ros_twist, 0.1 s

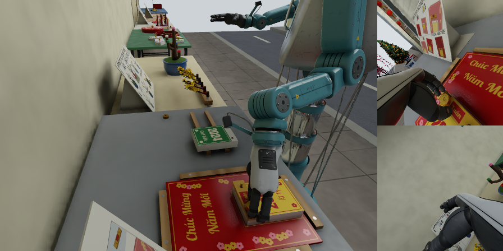R 464 -95 340, 7 100 3, 100 -7 1, 96, tips 15 -12 123, 21 106 124, 4 106 125. L 24 614 58, 1 0 -100, 46 -89 1, 35, tips 15 -22 124, 23 -72 125, 6 -72 125. Base. Camera -23 948 459, 46 -71 -54, -84 -55 0

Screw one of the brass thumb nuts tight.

right_twist: {linear: {x: 0.000, y: 0.000, z: 0.000}, angular: {x: 0.00, y: 0.00, z: 0.00}}
right_gripper: {position: 0.096}
right_thumb: {thumb_x: 0.000, thumb_y: 0.000, thumb_z: 0.000}
right_index: {index_x: 0.000, index_y: 0.000, index_z: 0.000}
right_middle: {middle_x: 0.000, middle_y: 0.000, middle_z: 0.000}
left_twist: {linear: {x: 0.000, y: 0.000, z: 0.000}, angular: {x: 0.00, y: 0.00, z: 2.01}}
left_gripper: {position: 0.035}
left_thumb: {thumb_x: 0.000, thumb_y: 0.000, thumb_z: 0.000}
left_index: {index_x: 0.000, index_y: 0.000, index_z: 0.000}
left_middle: {middle_x: 0.000, middle_y: 0.000, middle_z: 0.000}
cmd_vel: {linear: {x: 0.000, y: 0.000}, angular: {z: 0.00}}
